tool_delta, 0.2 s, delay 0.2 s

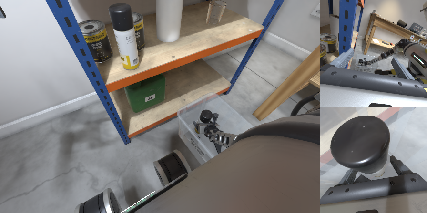R 268 774 432, -1 68 73, 100 0 1, 92. L -268 92 220, 94 15 30, 32 -14 -94, 110. Camera 879, 0 81 59, 100 0 0

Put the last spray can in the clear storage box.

R527504449514501487500 L500500500
